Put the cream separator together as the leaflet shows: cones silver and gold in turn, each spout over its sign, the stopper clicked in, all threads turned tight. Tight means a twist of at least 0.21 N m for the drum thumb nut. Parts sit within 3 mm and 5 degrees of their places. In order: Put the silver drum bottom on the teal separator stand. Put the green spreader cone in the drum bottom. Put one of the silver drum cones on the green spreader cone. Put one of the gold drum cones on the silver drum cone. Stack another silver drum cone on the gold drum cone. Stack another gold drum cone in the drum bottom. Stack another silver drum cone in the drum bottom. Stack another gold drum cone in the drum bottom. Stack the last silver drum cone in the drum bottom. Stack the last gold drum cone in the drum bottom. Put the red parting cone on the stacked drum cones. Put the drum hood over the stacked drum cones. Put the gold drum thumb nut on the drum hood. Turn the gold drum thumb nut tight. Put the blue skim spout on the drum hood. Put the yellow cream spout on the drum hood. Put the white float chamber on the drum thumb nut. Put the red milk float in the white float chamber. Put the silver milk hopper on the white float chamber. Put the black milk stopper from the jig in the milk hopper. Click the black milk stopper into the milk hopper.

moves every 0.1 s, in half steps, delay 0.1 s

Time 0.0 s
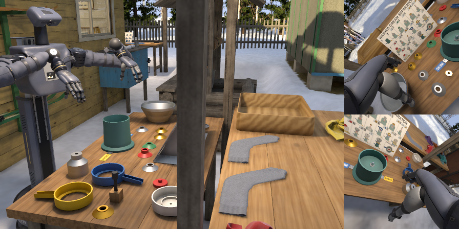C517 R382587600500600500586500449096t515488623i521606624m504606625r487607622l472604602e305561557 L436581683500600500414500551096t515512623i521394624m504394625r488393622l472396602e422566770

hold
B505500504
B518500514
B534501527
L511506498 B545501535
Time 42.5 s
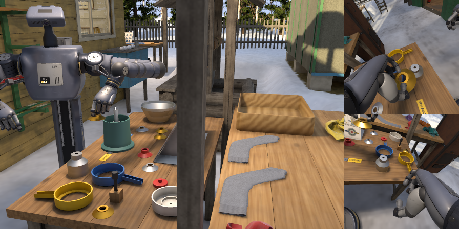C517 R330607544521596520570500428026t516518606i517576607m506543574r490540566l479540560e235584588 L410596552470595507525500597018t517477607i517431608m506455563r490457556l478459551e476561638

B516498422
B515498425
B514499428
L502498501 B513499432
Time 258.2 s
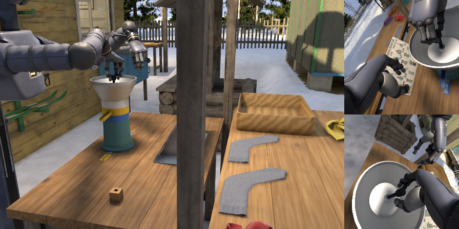C517 R428565611500600501551499586032t514524624i524570625m506571625r490541560l478540554e422528510 L453557647505600503452500588034t515478624i523428626m506429625r490460566l479460559e383555692

Rl500500503
Rr500500502l500500502
Rt501500500r500500502
Rr500500502
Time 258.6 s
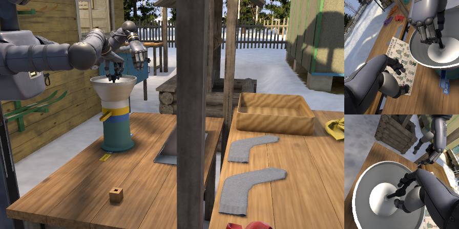C517 R428564611500600501551499586032t515523624i524570625m506571625r490540564l478540558e422528510 L453557647505600503452500588034t515478624i523428626m506429625r490460566l479460559e383555692

Rr500500502l501500501
R500498500r500500502
R500484500
R501468503l500499501
R501464503e498470506
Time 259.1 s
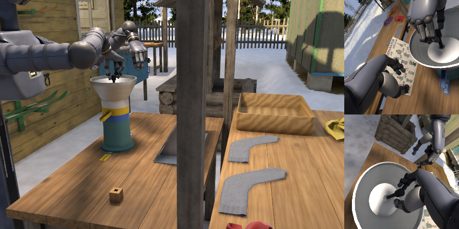C517 R428560612500600501551499586032t515523624i524570625m506571625r490540566l479539559e422527510 L453557647505600503452500588034t515478624i523428626m506429625r490460566l479460559e383555692

R499470502e498476506
R500482500
R500494500
hold
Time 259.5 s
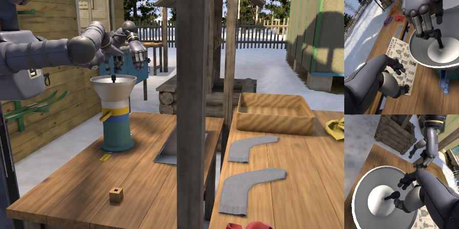C517 R428557612500600501551499586032t515523624i524570625m506571625r490540566l479539560e422523511 L453557647505600503452500588034t515478624i523428626m506429625r490460566l479460559e383555692

Rt500503500i500496500m500497500
Rt500504500m500496500
Rt500504500i500496500m500496500
Rt500504500i500495500m500496500
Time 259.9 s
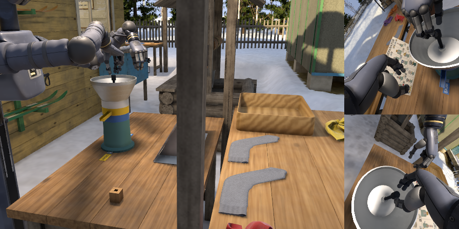C517 R428557612500600501551499586024t515527624i524566625m506567625r490540566l479539560e422523511 L453557647505600503452500588034t515478624i523428626m506429625r490460566l479460559e383555692

Rt500503500m500496500
Rt500503500i500495500m500496500
Rt500503500i500495500m500496500
Rt500503500i500495500m500496500
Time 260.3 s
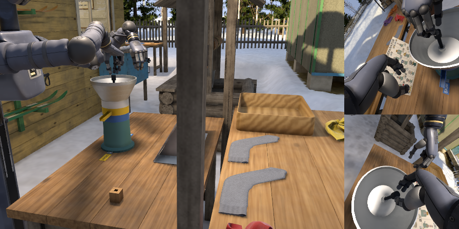C517 R428557612500600501551499586015t515530624i524560625m506562625r490540566l479539560e422523511 L453557647505600503452500588034t515478624i523428626m506429625r490460566l479460559e383555692

Rt500504500i500495500m500496500
Ri500495500m500496500
Rt499504500i500495500m500496500
Rt499504500i500495500m500496500
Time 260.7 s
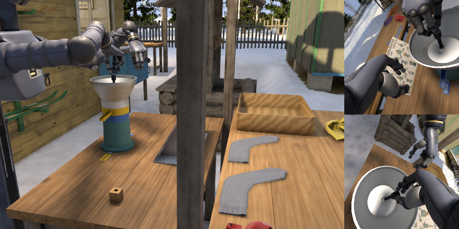C517 R428557612500600501551499586006t515535624i524554626m506557625r490540566l479539560e422523511 L453557647505600503452500588034t515478624i523428626m506429625r490460566l479460559e383555692

Rt500504500i500496500m500496500
Rt500504500m500496500
Rt500504500m500496500
Rt500504500
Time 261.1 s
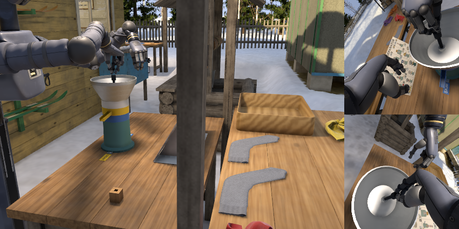C517 R428557612500600501551499586000t515539624i524551626m506552625r490540566l479539560e422523511 L453557647505600503452500588034t515478624i523428626m506429625r490460566l479460559e383555692

Rt500504500
Rt500503499i499498499
Rt501507497i499496498m500496498r500500498l500501498
Rt501512495i498493497m500494497r500500497l501500497
R500504500t501504499i500497499m500497499l501501497
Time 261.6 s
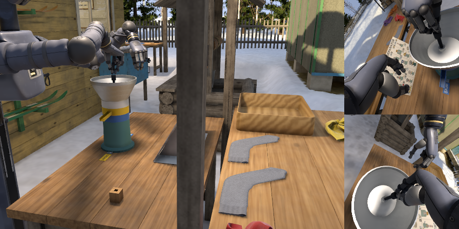C517 R428557612500600501551499586000t515542623i524550625m506550625r490540564l479539557e422523511 L453557647505600503452500588034t515478624i523428626m506429625r490460566l479460559e383555692

R500506500t500502500i500498500m500499500r500500497l501500497
R500508500r500500497
R500510500i499498499l500501498
R500510500m500498499r500501498
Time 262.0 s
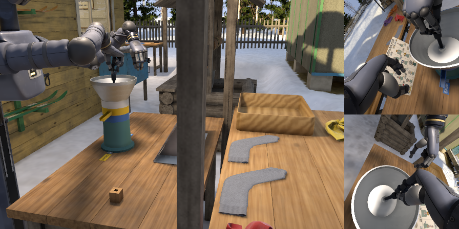C517 R428558612500600501551499586000t515542624i524550626m506550625r490540561l479540555e422524511 L453557647505600503452500588034t515478624i523428626m506429625r490460566l479460559e383555692

R500514500t501508497i498496498m500496498r499501499
R500518500t502513495i498493498m499493497r499501499l500500499
R501522498i498493497r500501498l500501498 L502502501
R503526499r500501497
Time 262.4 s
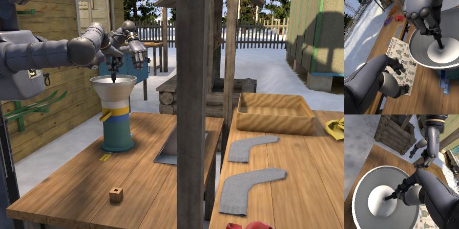C517 R427558612501600502551498586000t515543624i524550626m506549625r490541559l478541554e422525511 L452557647505600503452500588034t515478624i523428626m506429625r490460566l479460559e383555692

R503528499m500495497l500501498
R504532498r500501498
R504536498l500500499
R504538498r500501499
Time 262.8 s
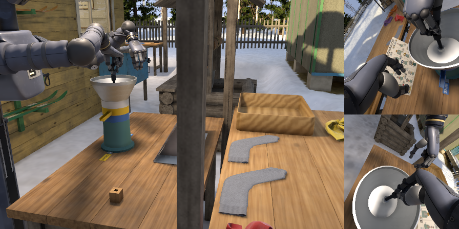C517 R427559612501600503551497586000t515544623i524550625m506549625r490542557l478542552e422525511 L452557647505600503452500588034t515478624i523428626m506429625r490460566l479460559e383555692

R504542498
R506546499t501511496
R506550499
R508504503500500500500
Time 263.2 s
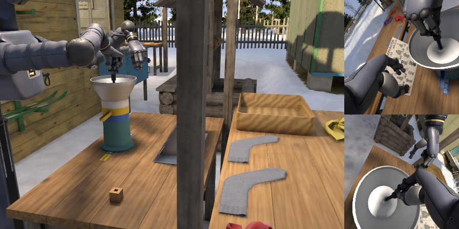C517 R427559612501600503551497586000t515544623i524550625m506549625r490543556l478542551e422526511 L452557646505600503452500588034t515478624i523428626m506429625r490460566l479460559e383555692

hold
hold
R498504499
hold
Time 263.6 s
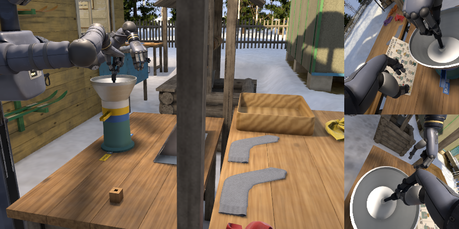C517 R428558613501600503551496586000t515544623i524550625m506549625r490543556l478542551e422526511 L453557647505600503452500588034t515478624i523428626m506429625r490460566l479460559e383555692

hold
R500486500
R501470498
R498458499
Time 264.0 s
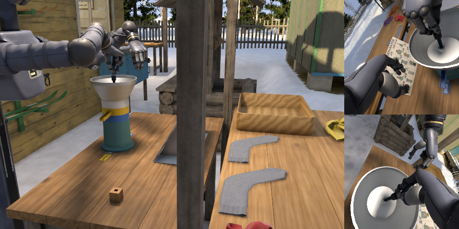C517 R428556613501600503551497586000t515544623i524550625m506549625r490543556l478542551e422524511 L453557647505600503452500588034t515478624i523428626m506429625r490460566l479460559e383555692

R497460498 L498500499
R498474499
hold
hold
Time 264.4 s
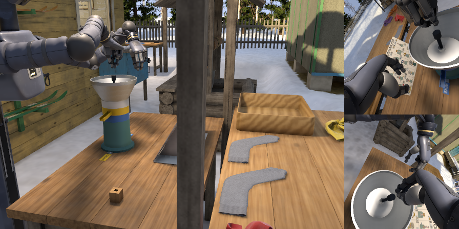C517 R428550612501600503551497586000t515544623i524550625m506549625r490543556l478542551e422521511 L453557647505600503452500588034t515478624i523428626m506429625r490460566l479460559e383555692

R500500500t501508497i498495498m500496498r499501498l500501499
R499498497t500503499i499497499m500498499
R499488480t500495500i501505501m500506501r500499501l500499501
R501476460t500481501i502518502m500519502r500499504l501499503
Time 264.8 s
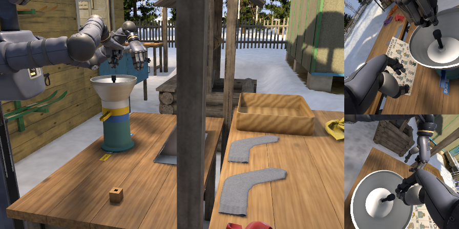C517 R428549611501600503551497586000t515543624i524551626m506551625r490543555l478542551e422521510 L453557647505600503452500588034t515478624i523428626m506429625r490460566l479460559e383555692

R503464439t500472501i501528501m500524501r500498507l501497507
R502456426t500475501i500519500m500524500r500498508l501498504e486480435
R502454423i499514498
R501456428t500495499i499505498m500506499r500499503l500500502
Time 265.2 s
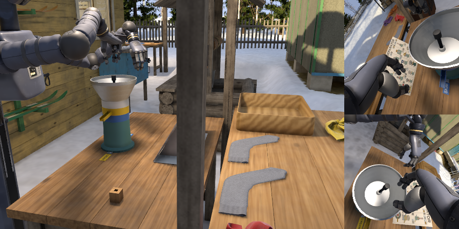C517 R429540596502600504551496586047t515515625i525576626m506578626r490540564l478539556e419518497 L453557647505600503452500588034t515478624i523428626m506429625r490460566l479460559e383555692

R501466442499500502500i499503499r500500502
R502478462i499501500
R501490481l501500502
R501496496
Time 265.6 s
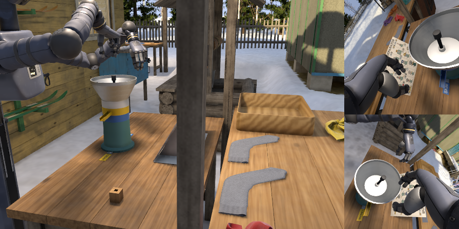C517 R429535587501600503551497586050t515514624i524579625m506579625r490540566l478539558e417517490 L453557647505600503452500588034t515478624i523428626m506429625r490460566l479460559e383555692

hold
hold
hold
hold
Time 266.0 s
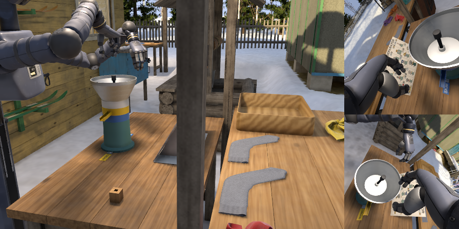C517 R429535588501600503551497586050t515514624i524579625m506579625r490540566l479539559e417516490 L453557647505600503452500588034t515478624i523428626m506429625r490460566l479460559e383555692

hold
hold
hold
hold
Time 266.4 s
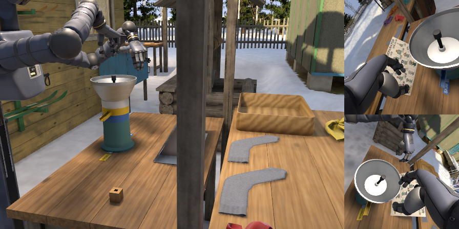C517 R429535588501600503551497586050t515514624i524579625m506579625r490540566l479539559e417516490 L453557647505600503452500588034t515478624i523428626m506429625r490460566l479460559e383555692

hold
hold
hold
hold
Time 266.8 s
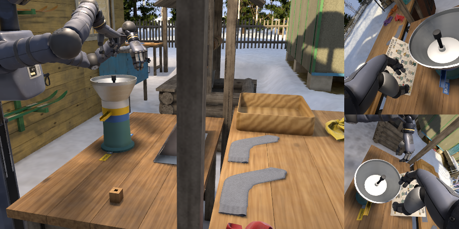C517 R429535588501600503551497586050t515514624i524579625m506579625r490540566l479539559e417516490 L453557647505600503452500588034t515478624i523428626m506429625r490460566l479460559e383555692

done
